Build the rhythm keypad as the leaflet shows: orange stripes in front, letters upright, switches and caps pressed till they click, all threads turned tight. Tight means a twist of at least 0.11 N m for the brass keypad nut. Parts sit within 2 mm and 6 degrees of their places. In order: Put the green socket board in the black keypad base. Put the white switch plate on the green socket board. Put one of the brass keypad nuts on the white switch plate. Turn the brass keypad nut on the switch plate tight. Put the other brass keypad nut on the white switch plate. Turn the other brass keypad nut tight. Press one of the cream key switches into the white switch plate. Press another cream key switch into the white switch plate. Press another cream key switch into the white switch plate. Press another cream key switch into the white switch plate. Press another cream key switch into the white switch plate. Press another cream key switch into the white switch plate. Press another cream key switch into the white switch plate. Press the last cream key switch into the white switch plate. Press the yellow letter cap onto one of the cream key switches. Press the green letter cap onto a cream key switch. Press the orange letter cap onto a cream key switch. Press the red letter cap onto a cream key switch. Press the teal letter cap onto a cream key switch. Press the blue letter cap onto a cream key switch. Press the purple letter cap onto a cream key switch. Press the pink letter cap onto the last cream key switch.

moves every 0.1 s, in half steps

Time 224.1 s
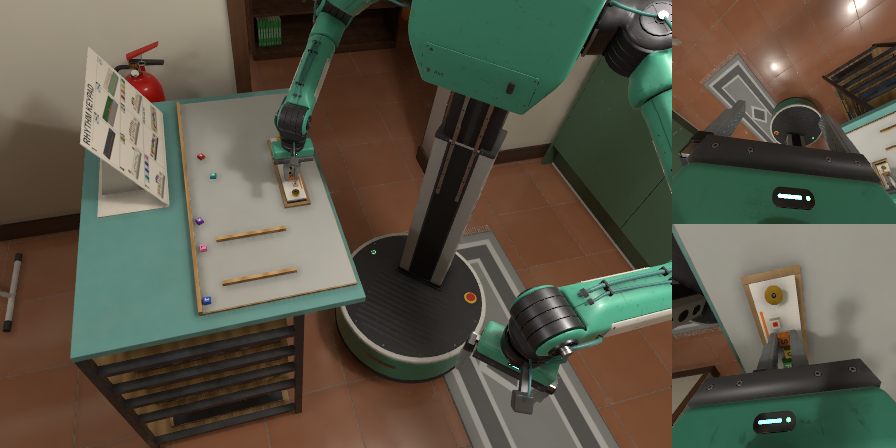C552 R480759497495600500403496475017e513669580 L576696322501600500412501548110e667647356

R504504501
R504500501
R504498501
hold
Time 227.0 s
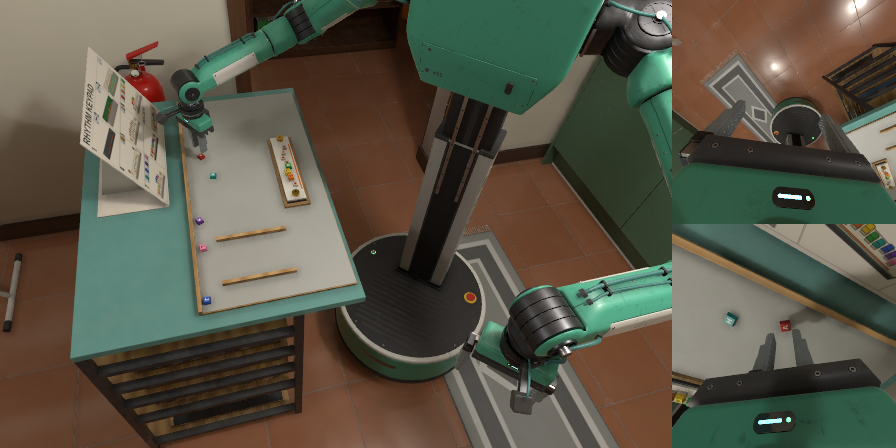C552 R410757522501600500425501567025e492673566 L576696322501600500412501548110e667647356

R502520501
hold
hold
hold
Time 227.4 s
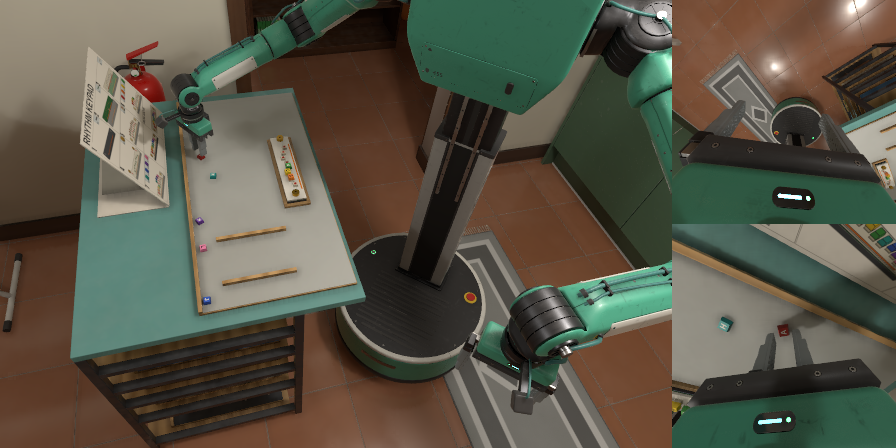C552 R410759523500600500426500567025e492674565 L576696322501600500412501548110e667647356

hold
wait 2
R506514499
R506526499
R503528500
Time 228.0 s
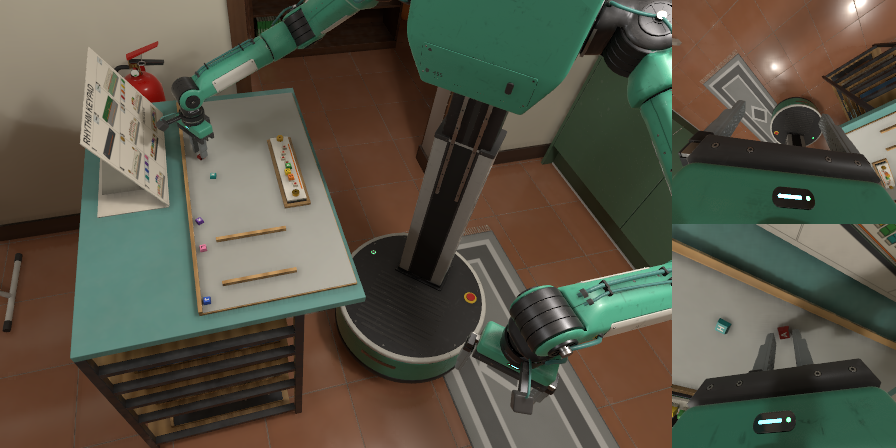C552 R410762522501600500425500567025e492675564 L576696322501600500412501548110e667647356

R503524500502500501497
R506514499
R504504501500500500497
hold
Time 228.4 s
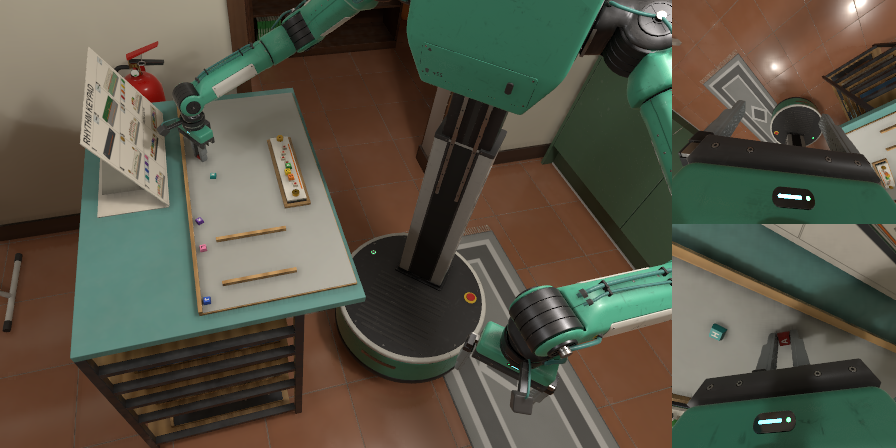C552 R410766522500600501425500567019e491676562 L576696322501600500412501548110e667647356

R504500501500500500497
hold
R504500501499500502497
hold
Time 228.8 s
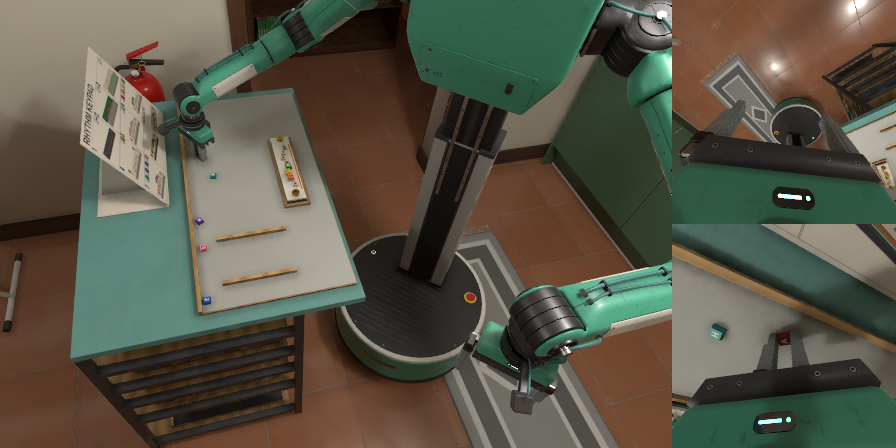C552 R410766522500600501425500567017e491676562 L576696322501600500412501548110e667647356

R504500501500500500500
Re466494479
R504502501e452474491
R506502502e444464495
